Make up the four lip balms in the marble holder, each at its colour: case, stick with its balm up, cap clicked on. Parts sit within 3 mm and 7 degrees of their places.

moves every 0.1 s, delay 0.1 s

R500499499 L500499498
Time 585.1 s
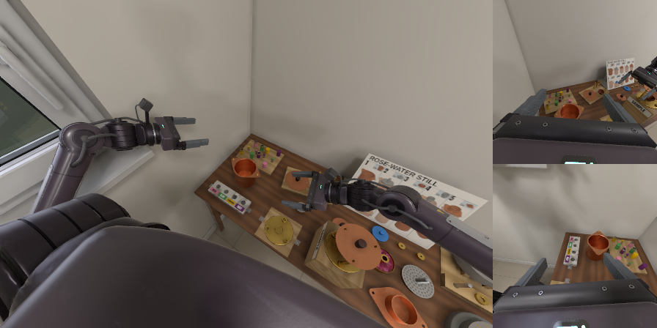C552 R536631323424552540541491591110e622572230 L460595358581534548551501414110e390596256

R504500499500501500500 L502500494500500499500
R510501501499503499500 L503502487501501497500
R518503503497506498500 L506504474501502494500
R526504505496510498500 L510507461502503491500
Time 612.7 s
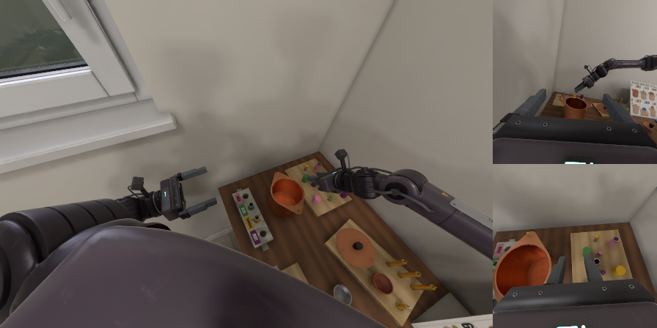C552 R567641341473576560591500542035e621569236 L473603311592496538538489408110e419598209

R519528516e493507513
R513521512
R508512507500500499500
R504507502
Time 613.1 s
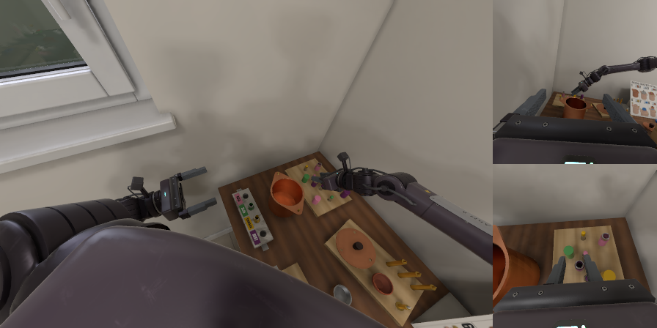C552 R576653349472575559591500542035e618573241 L473603311592496538538489408110e419598209

R502502501500500500500
hold
hold
hold
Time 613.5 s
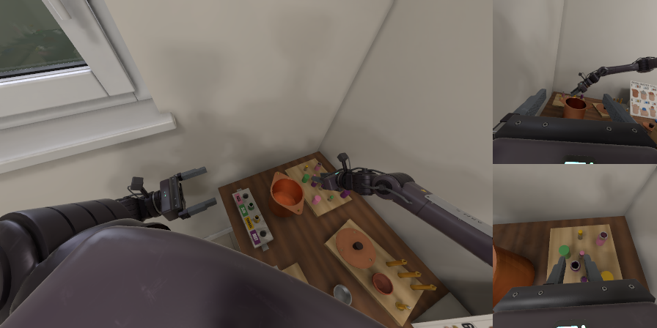C552 R578655350472576559591500542035e618573242 L473603311592496538538489408110e419598209

R499499499
hold
R499498499
hold
R499499499
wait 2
R499506499
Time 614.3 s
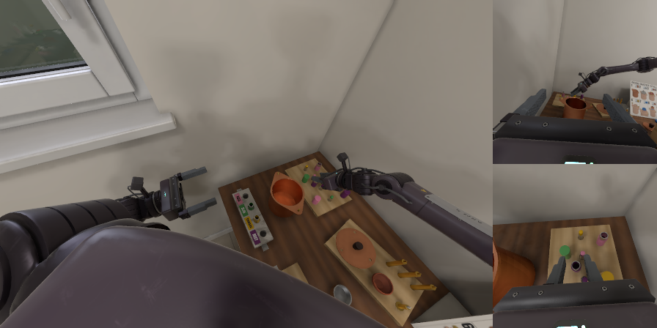C552 R577655350472576559591500542035e618573242 L473603311592496538538489408110e419598209

R499513499
R500517499
R500517499
R500513499
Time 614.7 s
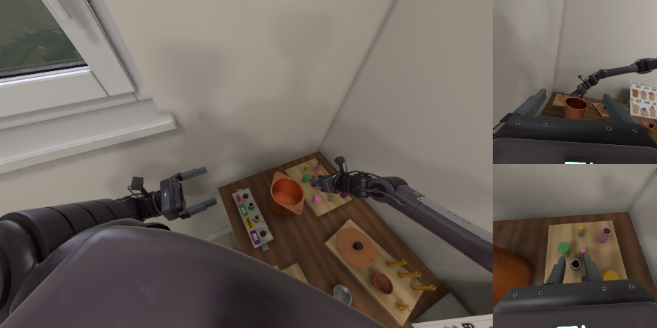C552 R577661350472576559591500543035e616576243 L473603311592496538538489408110e419598209

R499509498500500500485
R500505499
R500502499
hold
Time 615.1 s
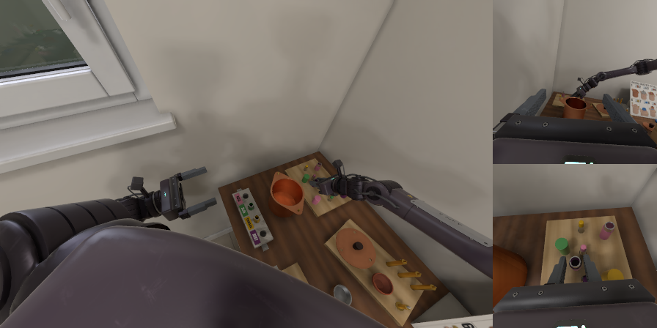C552 R577665350472576559591500542025e615578244 L473603311592496538538489408110e419598209

R500500499
hold
R500500499500500500495
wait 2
R500493499
R500484499
R499472500
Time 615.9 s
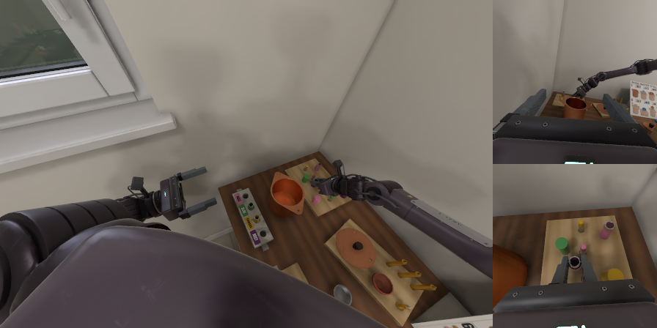C552 R578664350472576559591500542023e615577244 L473603311592496538538489408110e419598209

R496464497
R489460489500501500500
R482460482500502500500
R476463476500502500500
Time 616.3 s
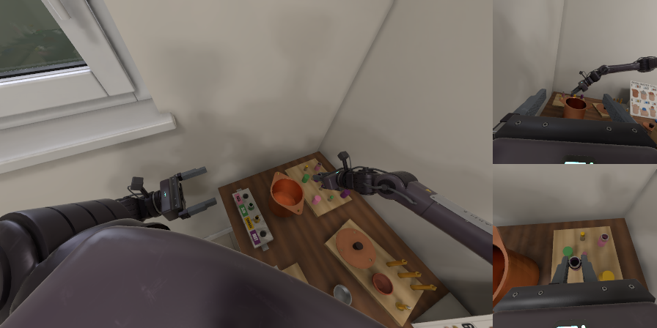C552 R575650348473576559591500542023e619572240 L473603311592496538538489408110e419598209

R472466473500502500500
R469469471
R467472469500501500500
R466477467
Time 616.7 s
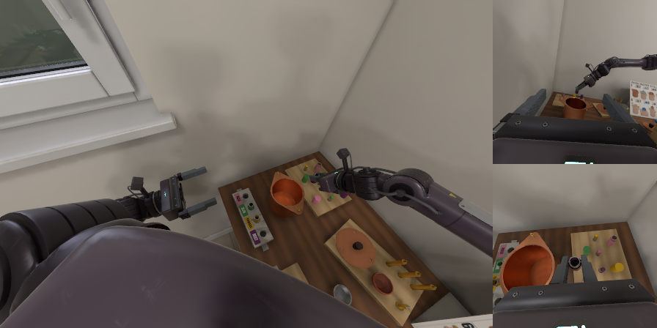C552 R564635337475576560592500539023e623567234 L473603311592496538538489408110e419598209

R465482466500501500500e502494498
R463487466500502500500
R462493465500503500500
R462501465500504500500
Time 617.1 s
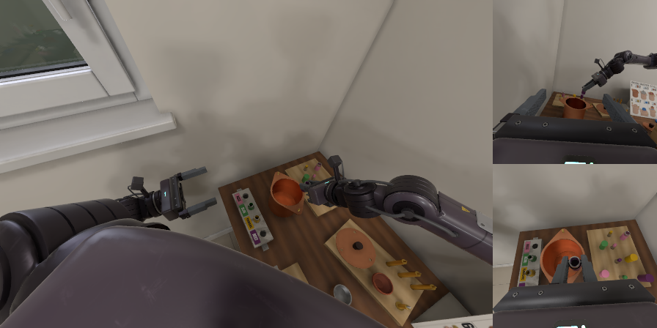C552 R548626322476576561593500537023e623565232 L473603311592496538538489408110e419598209

R464509465500506500500
R467518466500506500500
R471525468500505500500e488522513
R475529471500504500500e491520507
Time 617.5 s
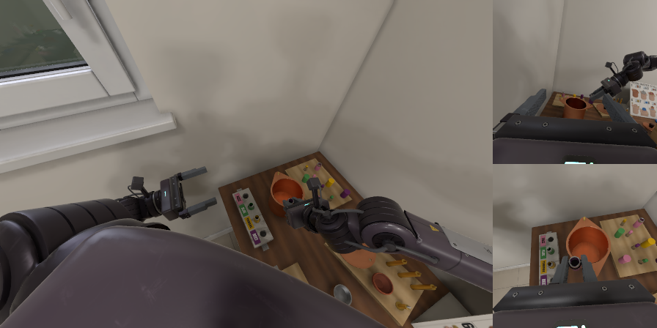C552 R533630307481576563596500529023e620572239 L473603311592496538538489408110e419599209

R479531473500503501500e493511504
R482532475500502501500e493498516
R485531478500502500500e487489535
R488531480e476485549
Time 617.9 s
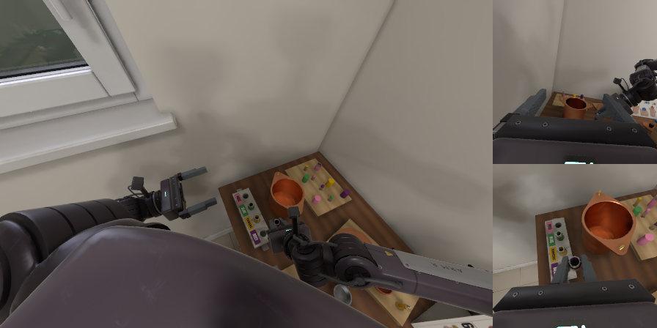C552 R523644295484576563597501524023e616577244 L473603311592496538538489408110e419599210

R489530482500501500500
R492527484500502500500
R494519488
R496510492
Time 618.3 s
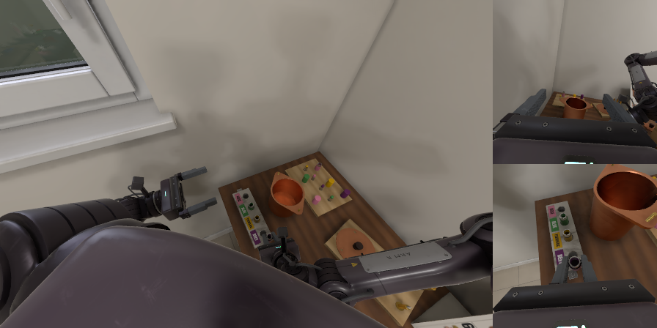C552 R518657287486576564597500522023e603572265 L474603311592496538538488408110e419599209

R499504495
hold
hold
hold
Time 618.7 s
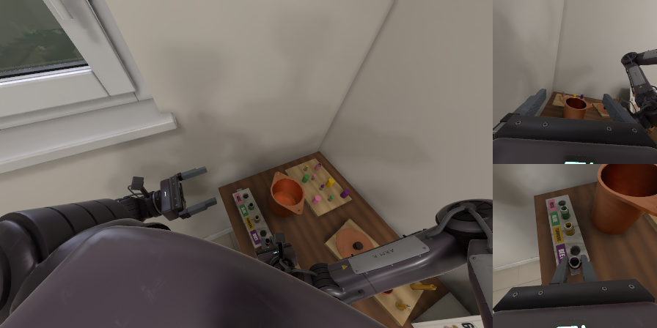C552 R517660286486576564598500522023e599572269 L473603311592496538538489408110e419599209

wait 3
R501500499
hold
hold
R499500505
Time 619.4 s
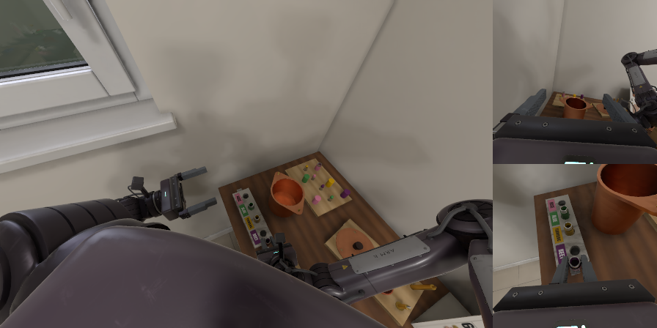C552 R517660286486576563598500522023e599572268 L473603311592496538538489408110e419599209

R497500511
R497501515
R497502516
R497503513
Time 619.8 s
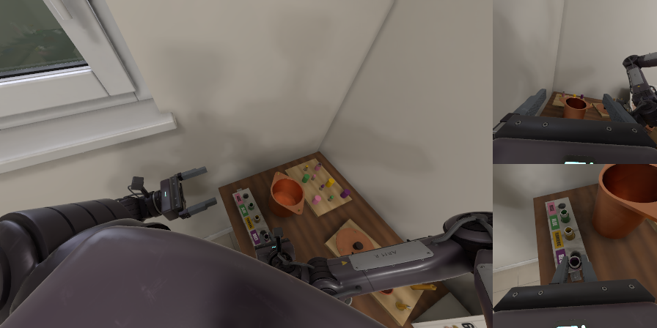C552 R516660290486576563598500522023e603576263 L473603311592496538538489408110e419599209

R497503509
R499502505
R500502502
R500504500
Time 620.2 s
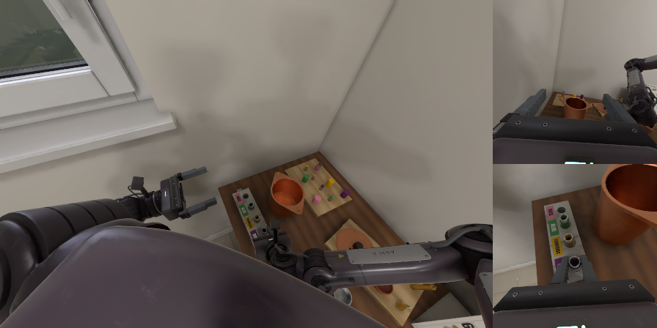C552 R515662295486576563598500522023e604580260 L473603311592496538538489408110e419599209

R500506499
R500507498
R500507499
R500507499
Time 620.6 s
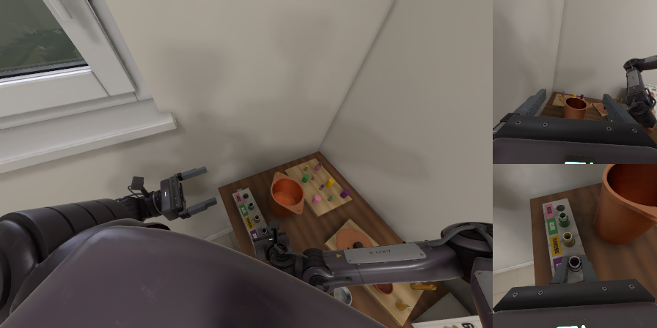C552 R515664295486576564598500522023e602580262 L473603311592496538538489408110e419599209

R500505499
hold
hold
R501501499500500500512
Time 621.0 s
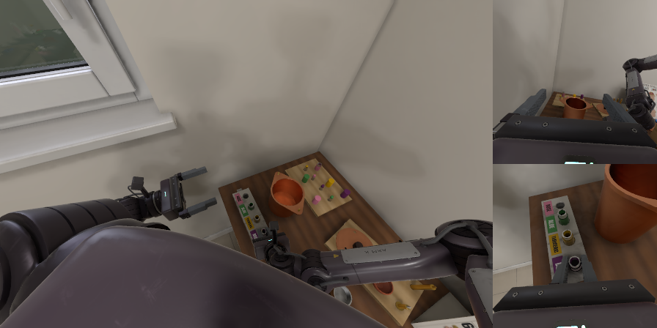C552 R515666295486576564598500522023e601580263 L473603311592496538538489408110e419599210

hold
hold
hold
hold
R500500499
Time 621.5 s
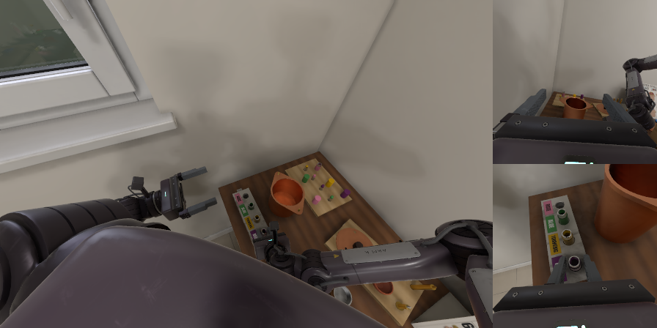C552 R515667295486576564598500522035e601580263 L473603311592496538538489408110e419599209

R500495498
R500488498
R501477501
R503466503
